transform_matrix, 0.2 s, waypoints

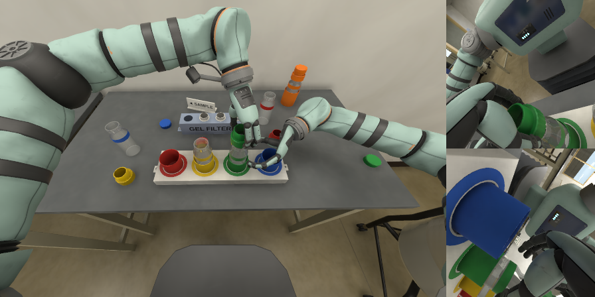R 407 -81 102, 10 95 -29, -99 10 0, 68, tips 13 -1 104, 18 79 105, 3 80 105. L 408 -45 166, 0 0 -100, 87 50 0, 42, tips 12 -10 104, 18 -64 105, 3 -64 105. Base. Head 0 43. Camera 174 -2 441, 59 0 -81, 0 -100 0
right matrix: -0.031 -0.995 0.095 0.407 -0.290 0.100 0.952 -0.081 -0.956 0.002 -0.292 0.102; gripper: 0.068; thumb: 0.013 -0.001 0.104; index: 0.018 0.079 0.105; middle: 0.003 0.080 0.105
left matrix: -0.497 0.868 -0.004 0.408 0.868 0.497 0.000 -0.045 0.002 -0.003 -1.000 0.166; gripper: 0.042; thumb: 0.012 -0.010 0.104; index: 0.018 -0.064 0.105; middle: 0.003 -0.064 0.105
base: 0.000 0.000 0.000
head: 0.000 0.751

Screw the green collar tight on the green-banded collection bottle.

right matrix: -0.031 -0.995 0.096 0.410 -0.291 0.101 0.951 -0.060 -0.956 0.002 -0.293 0.095; gripper: 0.067; thumb: 0.013 0.000 0.104; index: 0.018 0.078 0.105; middle: 0.003 0.078 0.105
left matrix: -0.497 0.868 -0.003 0.408 0.868 0.497 0.000 -0.044 0.001 -0.003 -1.000 0.153; gripper: 0.027; thumb: 0.014 -0.035 0.100; index: 0.017 -0.049 0.102; middle: 0.003 -0.055 0.103
